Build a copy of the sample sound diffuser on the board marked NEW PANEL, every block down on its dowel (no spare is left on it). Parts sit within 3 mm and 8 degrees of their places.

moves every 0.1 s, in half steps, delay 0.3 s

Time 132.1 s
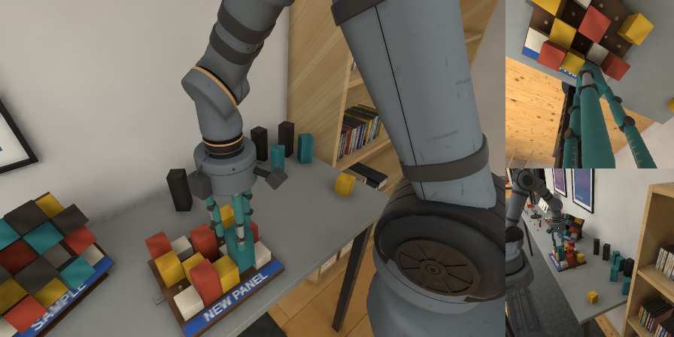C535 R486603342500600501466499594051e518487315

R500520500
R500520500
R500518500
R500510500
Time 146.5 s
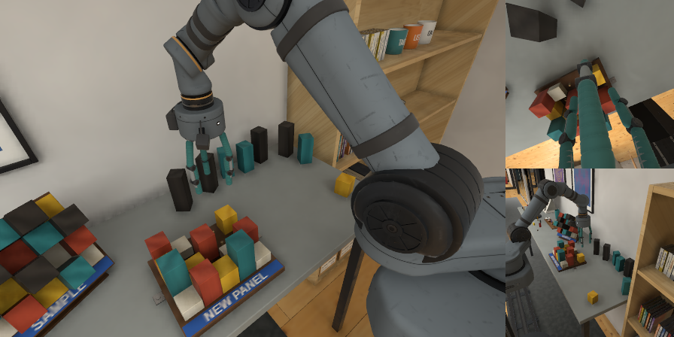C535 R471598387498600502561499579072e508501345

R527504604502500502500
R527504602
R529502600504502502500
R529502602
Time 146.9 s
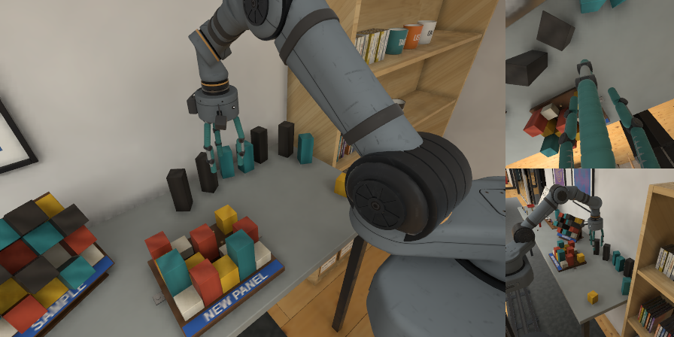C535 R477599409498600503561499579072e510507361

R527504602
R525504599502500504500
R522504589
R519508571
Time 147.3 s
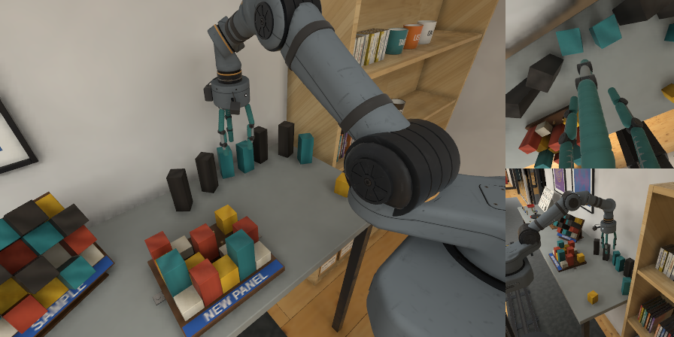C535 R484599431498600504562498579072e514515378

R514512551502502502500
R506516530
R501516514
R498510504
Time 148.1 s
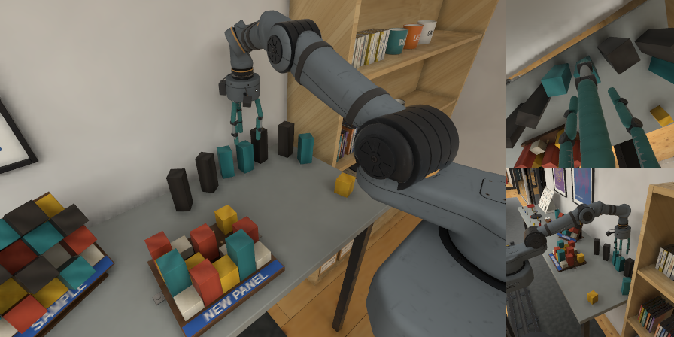C535 R489603449496600505562498578072e519527393

R498532500
R498536500
R498532500
R500526502e498516496
R502520500e498512496
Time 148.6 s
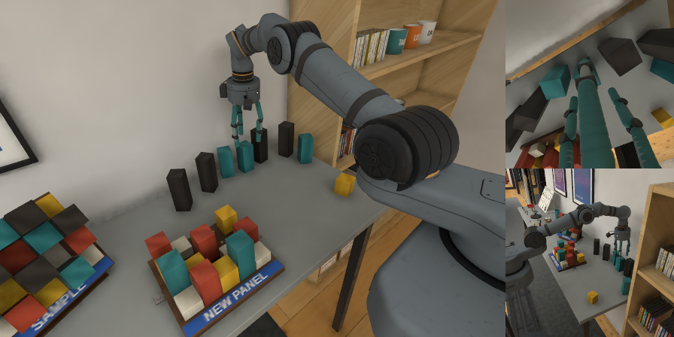C535 R489608449496600505563498578072e519529393

R500512500e500506496
Re500502498
hold
R500500500500498500460
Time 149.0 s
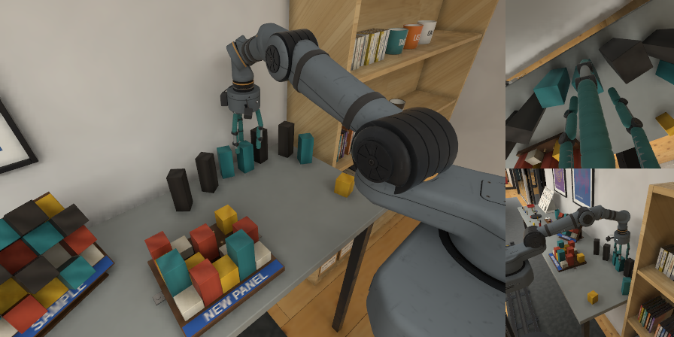C535 R489613449496600505563498578072e518531393

hold
hold
hold
hold
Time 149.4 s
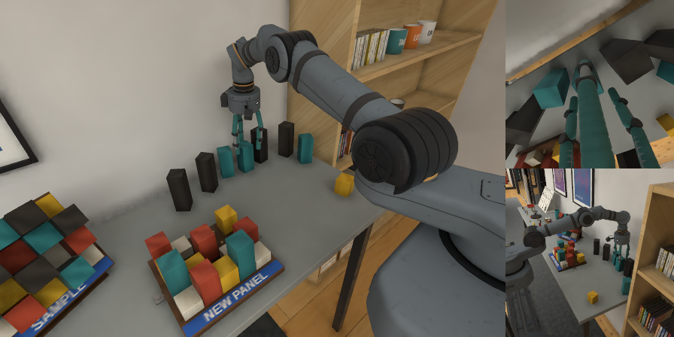C535 R489613449496600506562498578071e518532393

hold
hold
hold
hold
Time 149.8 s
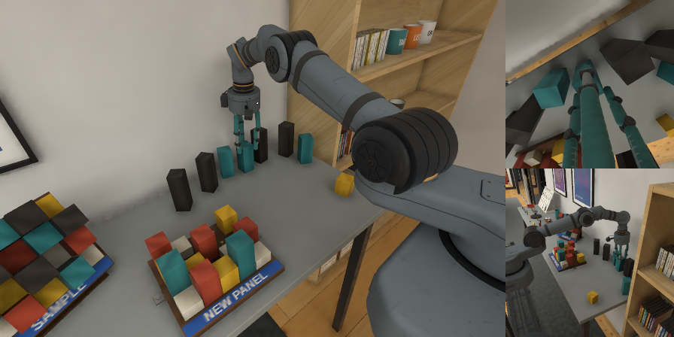C535 R489613449496600505562498579053e518532393

hold
R500490500
R500476500
R500454500
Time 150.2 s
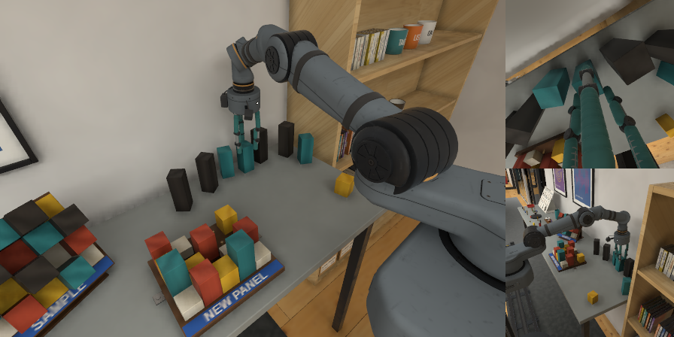C535 R489613449496600505562498579052e518532393

R500434500
R500414498
R499404492
R499408478
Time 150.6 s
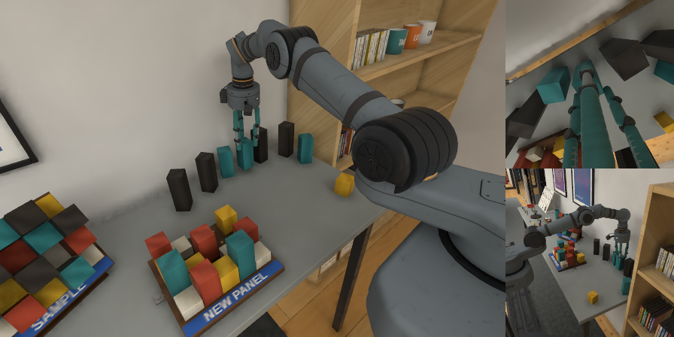C535 R489606449496600506562498579052e519527393

R496420464
R492436446
R491450428
R490464412
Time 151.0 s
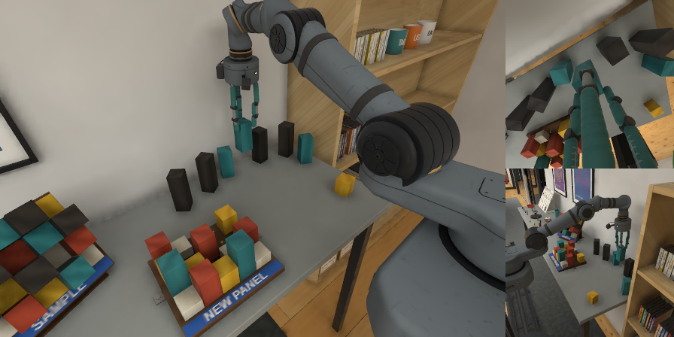C535 R488587446495600506562498579052e521518390

R487476401e490440406
R487492393
R484504389
R487510391
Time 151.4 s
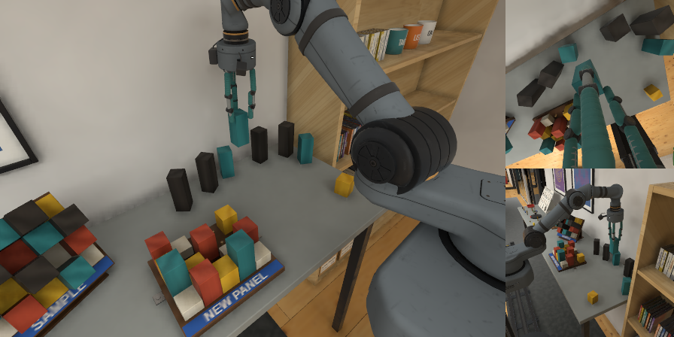C535 R486577430495600506562498579052e520503372

R487512391
R487512393
R487512391
R487512391
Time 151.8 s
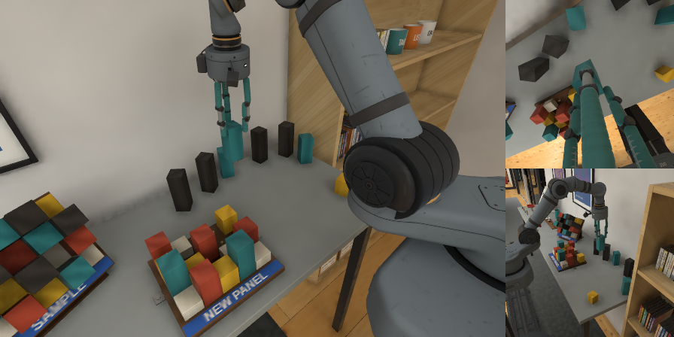C535 R482578406495600506562498578052e519493352

R487514393
R485514395
R487512401
R491514420
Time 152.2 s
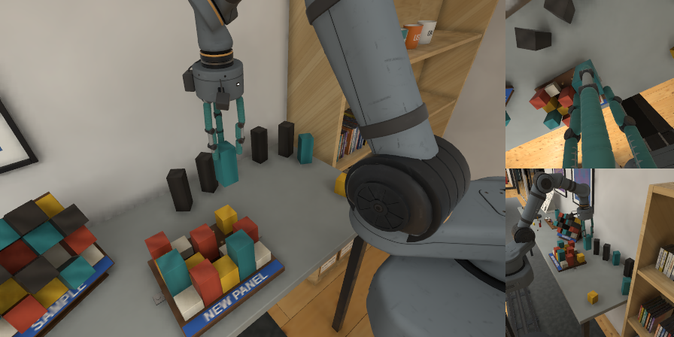C535 R479581383496600506562498578052e519488334

R492518440
R496520466
R497518484
R500510494
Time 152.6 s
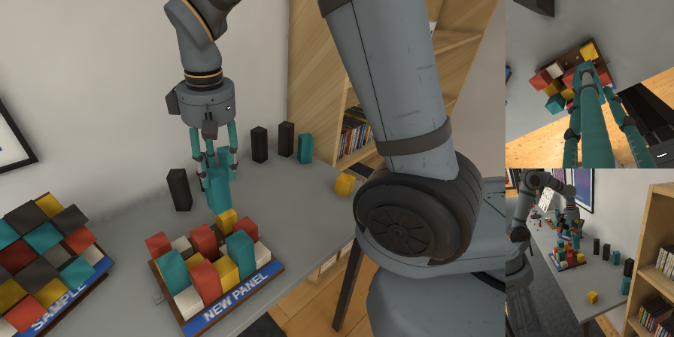C535 R476584363496600506562498578052e519486323

hold
R500500500
hold
hold
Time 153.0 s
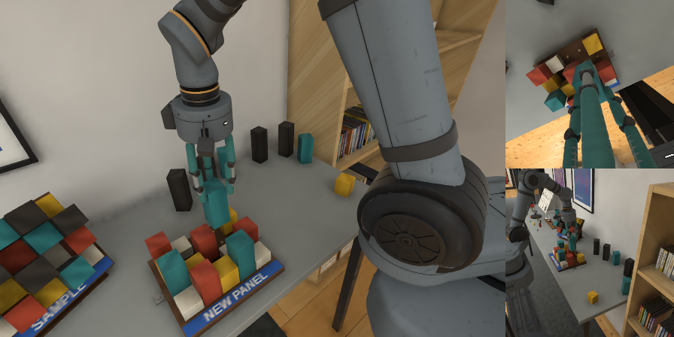C535 R475587360496600505562498578052e518487322

R500506502500498500500
R500512502500496500500
R500516502
R500520500
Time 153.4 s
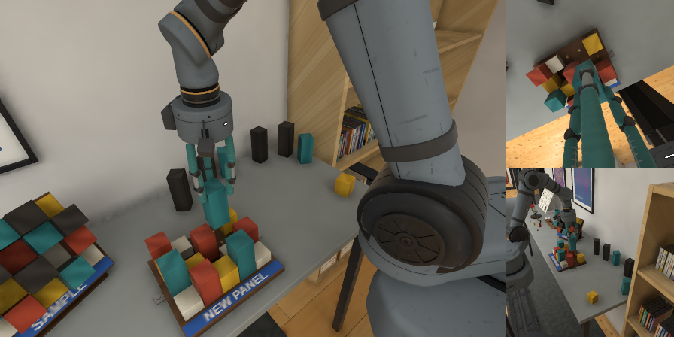C535 R475588360496600505562498579052e518487323

R502526496
R504530494
R502528496
R500524498
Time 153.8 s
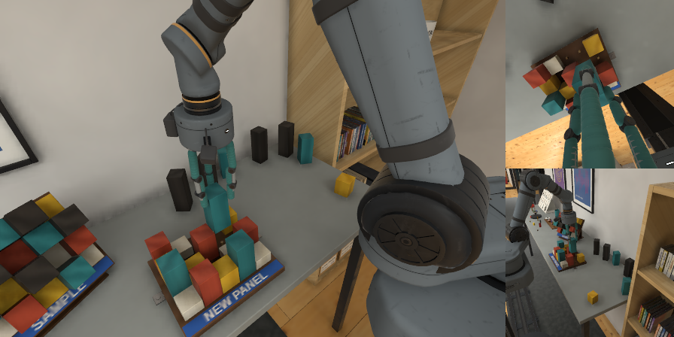C535 R475593360496600505561498579052e516488324

R498526502
R496530504
R498530502
R500524500
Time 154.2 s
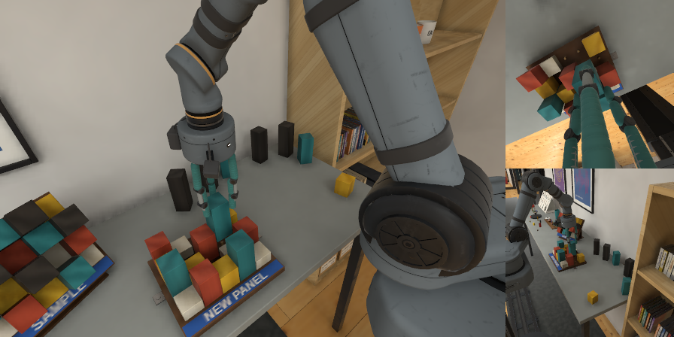C535 R475599360496600505561498579052e514490325

R502520498
R502518498
R500518500
R500520500
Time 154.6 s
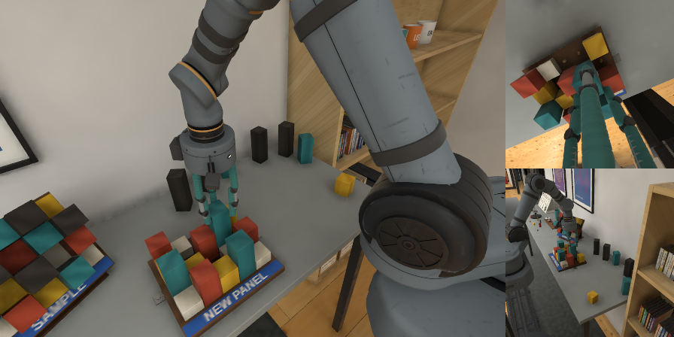C535 R475605360496600505561498579052e511492327

R500520500
R502518500
R500510500
hold
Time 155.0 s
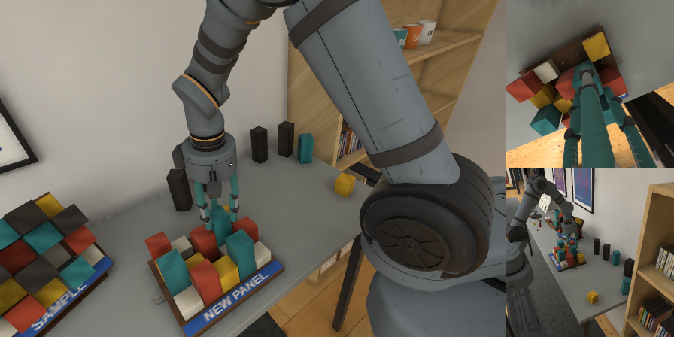C535 R475609360496600505561498579052e510494329

hold
R500506498500500500520
hold
R500504500
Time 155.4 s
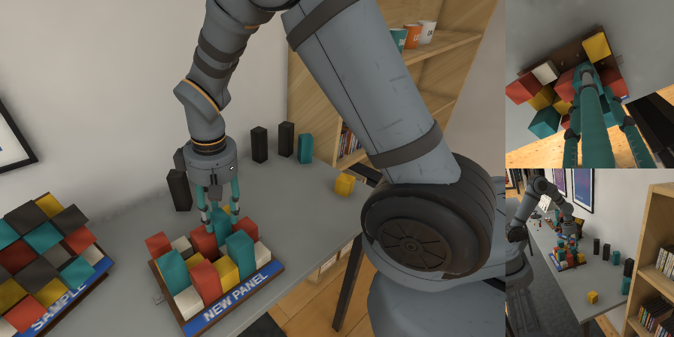C535 R475610360496600505561498579052e509494329

hold
hold
hold
hold
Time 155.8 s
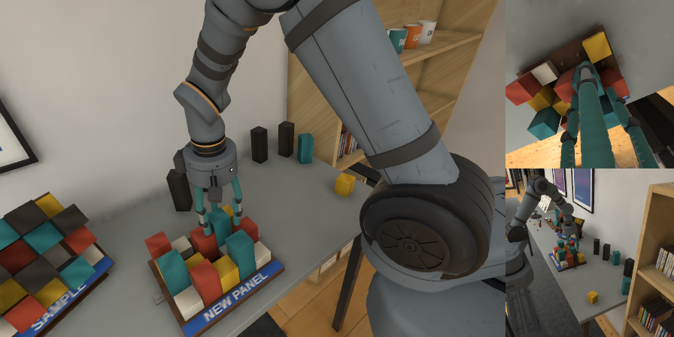C535 R475611360496600505561498579072e509495329

hold
R500490500
R500478502
R500464504
R501456510500498500500e519488487
R498456524502494500500
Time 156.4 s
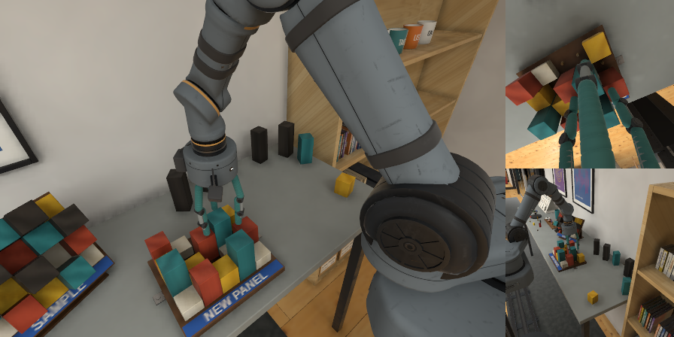C535 R475609360496600505561498579072e510494329

R497466540502490500500
R495478569502484500500
R492488591502478500500
R491496603502476500500
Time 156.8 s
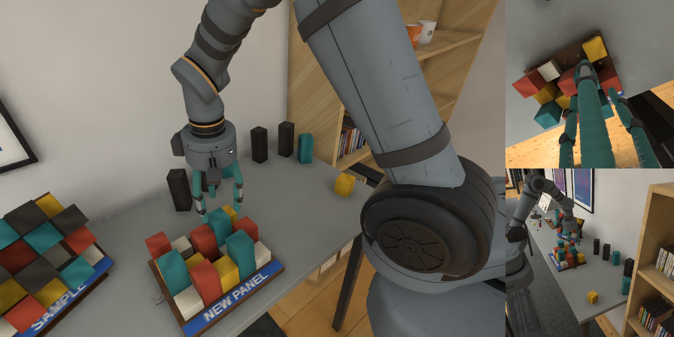C535 R475600363495600506558497581072e513491328

R489502609502474500500
R489504609504474500500
R492504611504474502500
R492504611504472502500
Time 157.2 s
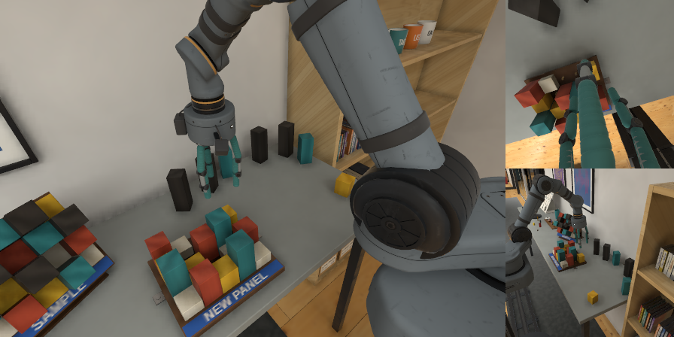C535 R474597383495600507544496590072e512496343

R492504611504474502500
R489504609504474502500
R489504609504474502500
R491504607506474502500
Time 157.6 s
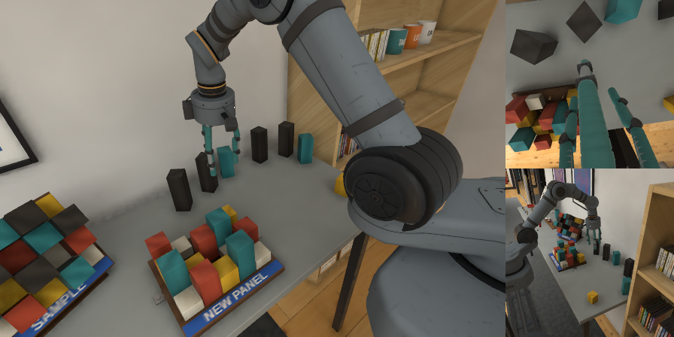C535 R472598407494600508524494597072e510504362

R493504601506476502500
R491508581504480502500
R492514561504486502500
R494516536502492502500
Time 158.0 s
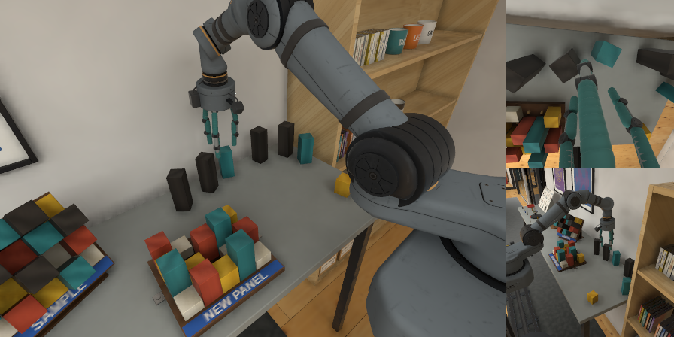C535 R471599431493599509505491600072e511517380

R495516516
R496510506
R498502502502500502500
hold
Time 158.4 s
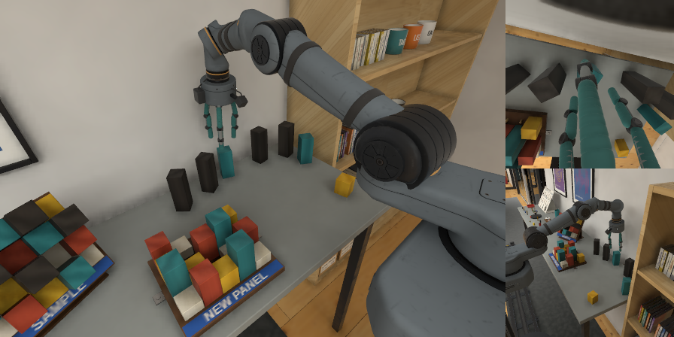C535 R470602442492599509495490599072e511527388

hold
R500516500
R500532500
R498538500
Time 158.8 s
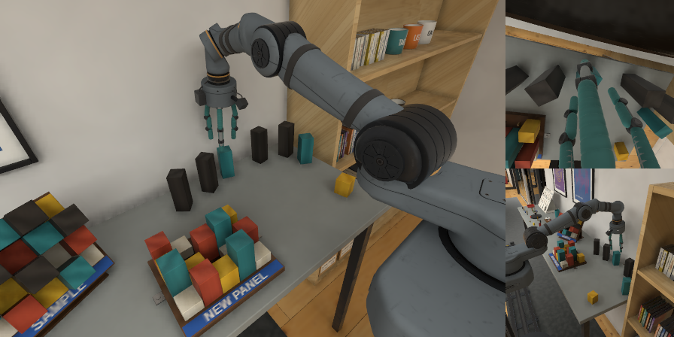C535 R470603442491599510495489599072e511527388

R498532500
R500526498
R500520500
R500512500
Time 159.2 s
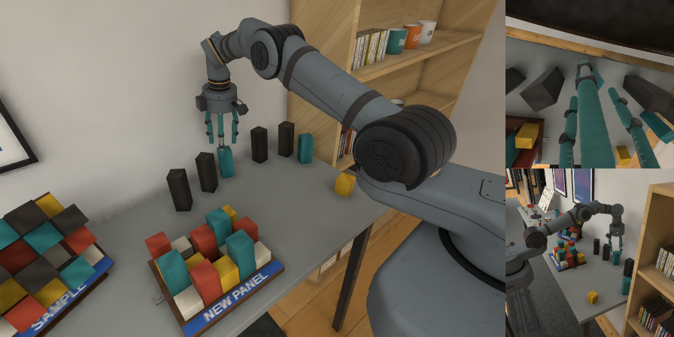C535 R470609442491599510496490599072e510529388

hold
hold
R500498500500500500460
hold
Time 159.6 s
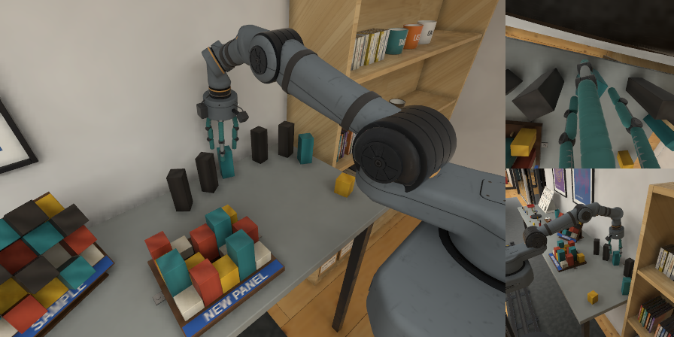C535 R470613442491599510496489599072e510530388

hold
hold
hold
hold
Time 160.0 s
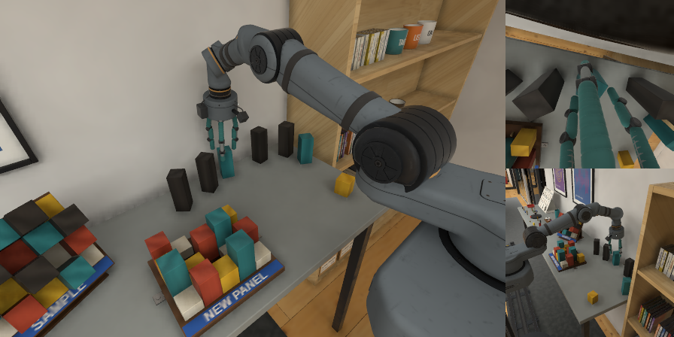C535 R470613442491599510496489599062e510530388

hold
hold
hold
hold
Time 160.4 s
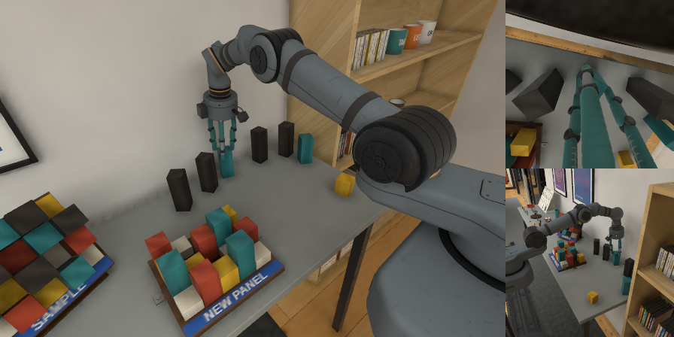C535 R470613442491599510496489599053e510530388

R500492500
R500478500
R500458502
R500438502
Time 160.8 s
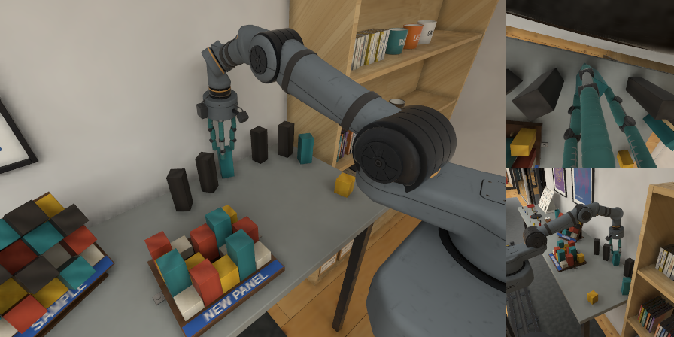C535 R470613442491599510496490599052e510529388

R500422498
R501412492
R503414480500498500500
R506420468500496500500
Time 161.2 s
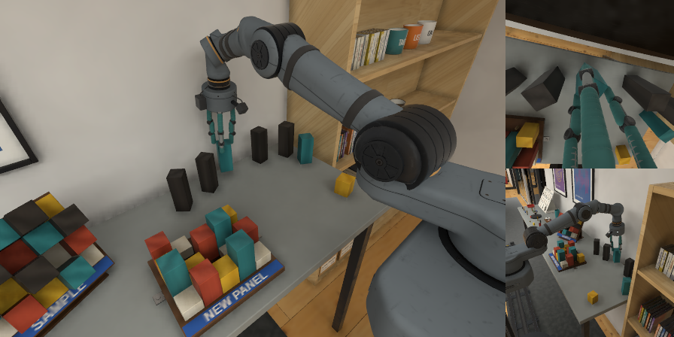C535 R470602442491599510496489599051e512525388

R507432449500496498500
R509442433500494498500e508426437
R510454417500492498500
R509462403500490498500
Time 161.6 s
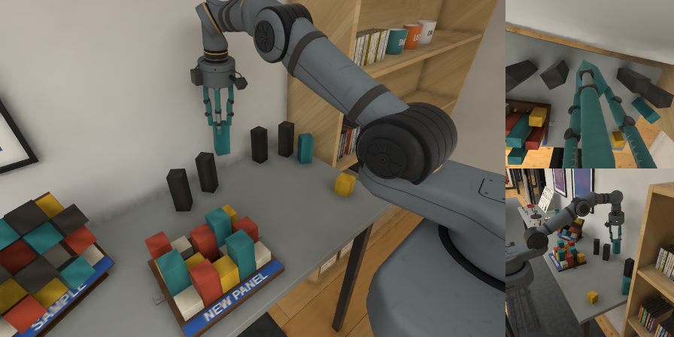C535 R471584437490599511494489599051e514514382

R507474397498490498500
R505486395498490498500
R499496396498490498500
R495502394498488498500
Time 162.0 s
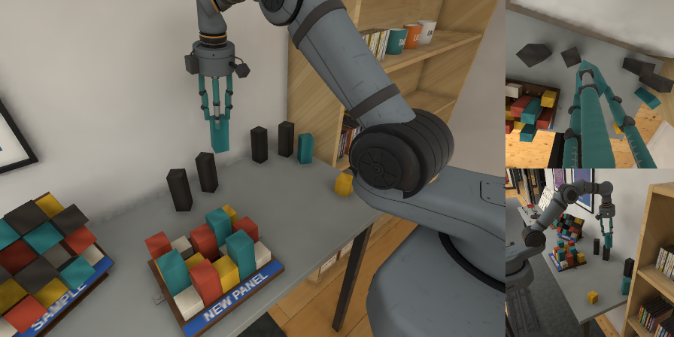C535 R472575419490599511487488598052e517497364

R487506395498488498500
R481506397500488498500
R475506399500488498500
R469508402498486498500
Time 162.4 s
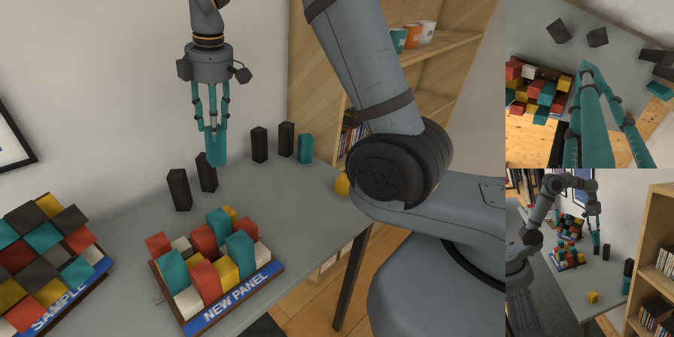C535 R471574396489599509479488597052e520489347

R462508408498486500500
R460508421498488500500
R466510440500492500500
R473514460500494500500
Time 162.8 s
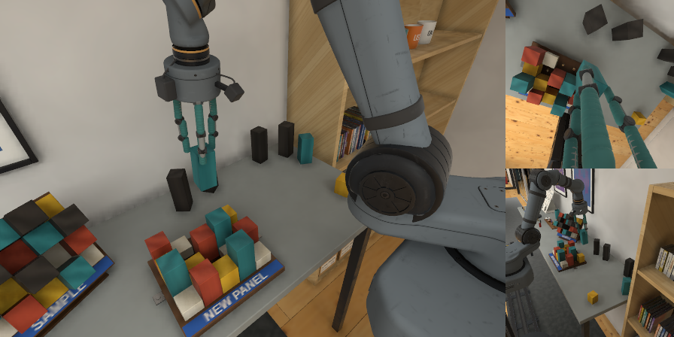C535 R465576375489599508470489595052e518487335

R484518477
R493516490
R498510496
R500502500
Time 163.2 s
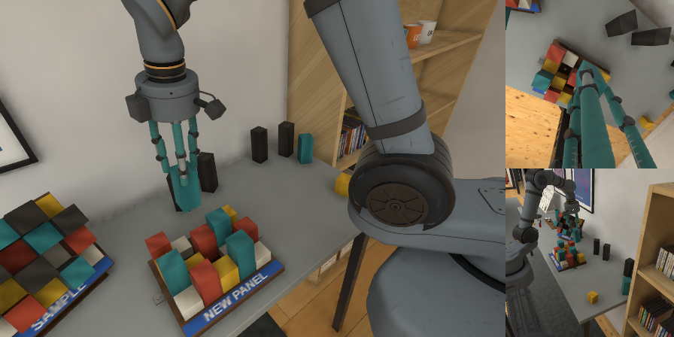C535 R458579363489599508464489593052e514487331

R500498500500498500500
hold
hold
R500500500498502496500
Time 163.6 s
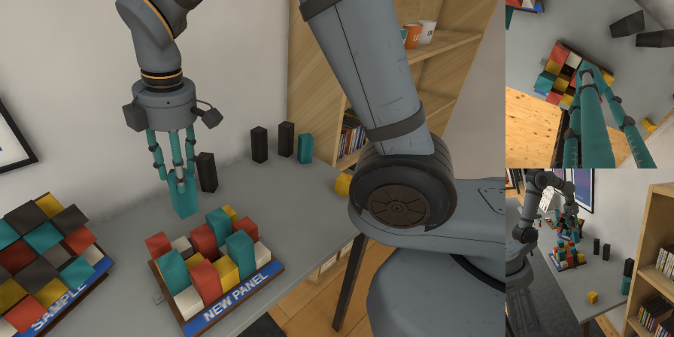C535 R457580362489599508464489593052e514488331

R502500502495506490500
R502502502495506488500
R500500502495506488500
hold
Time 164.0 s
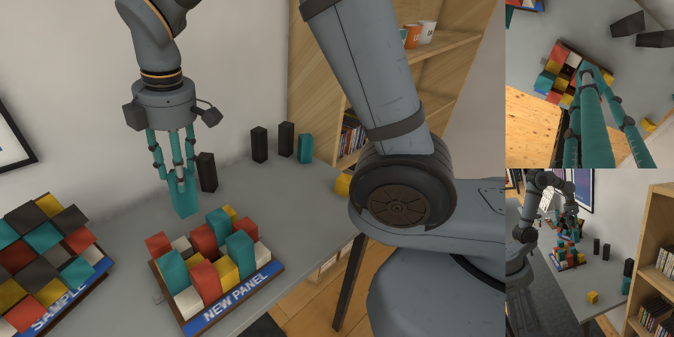C535 R457580362491599506465491593052e512489332

R500500500
hold
hold
R500504500
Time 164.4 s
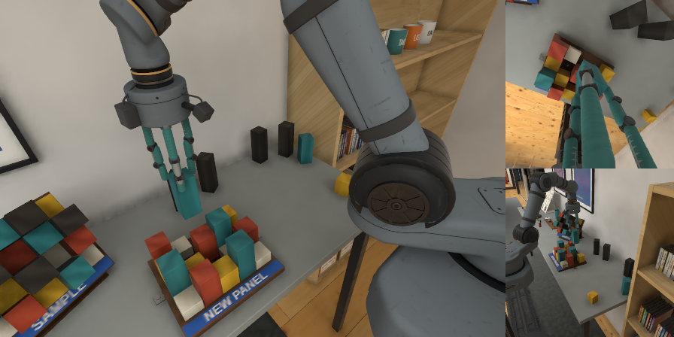C535 R457580363498600504467496594052e509491334

R500512500
R500516500
R500520500
R500524500
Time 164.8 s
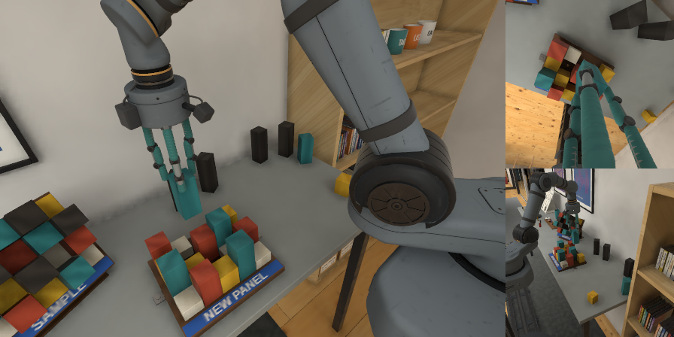C535 R457581362498600504467496594052e509491334

R500526500
R500526500
R500528500e488508497
R502534500
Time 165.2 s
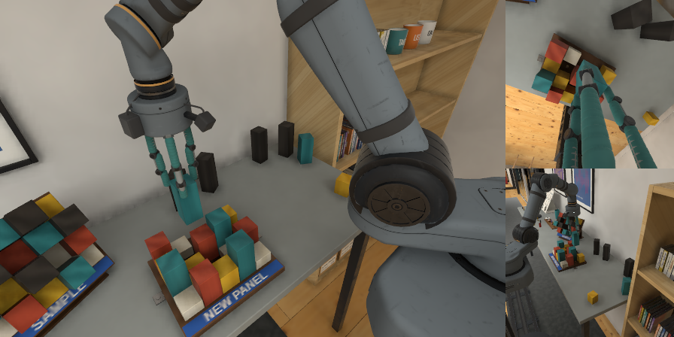C535 R457586362498600504467496594052e507492334

R504542498
R502544500
R502542500
R500534500
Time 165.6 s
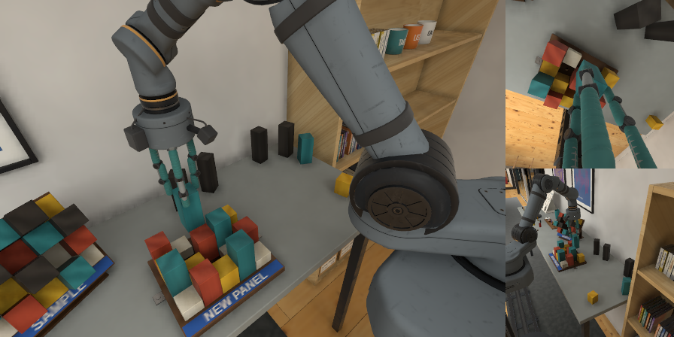C535 R457593362498600504467496594052e505494334

R500526500
R500520498
R500518498
R500518498
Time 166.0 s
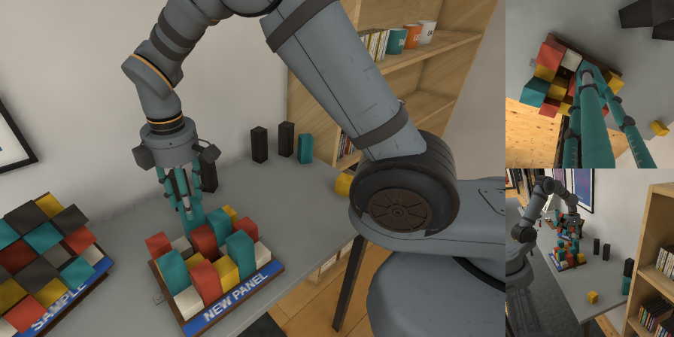C535 R458602363498600504467496594052e502497336

R500520500
R500522500
R500518500
R500510500
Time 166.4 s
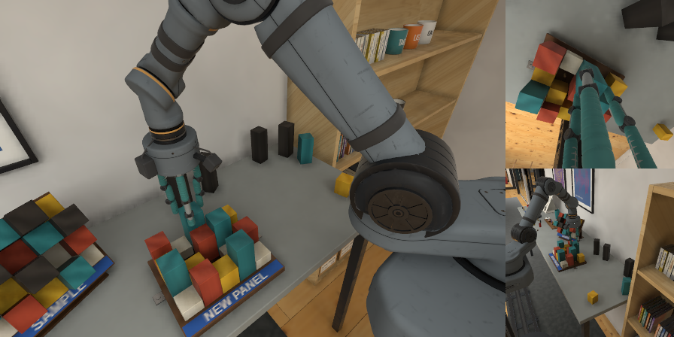C535 R458606362498600504467496594052e500498336

R500502500500498500500
hold
hold
R500504500500500500520
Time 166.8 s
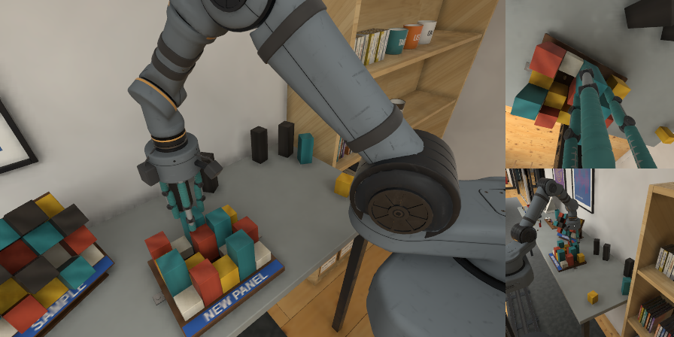C535 R457609362498600504467496594052e499499337

hold
hold
hold
hold
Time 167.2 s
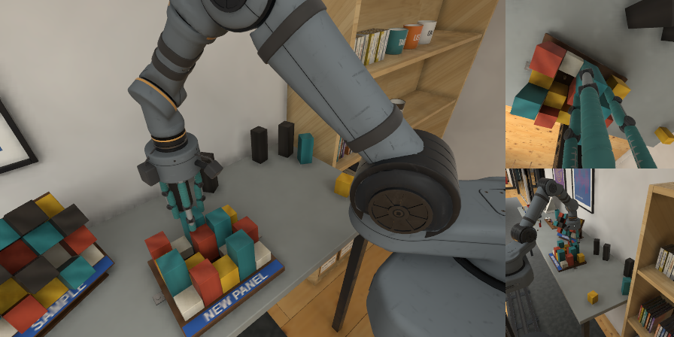C535 R457610362498600504467496594057e499499337

hold
hold
hold
R500490500
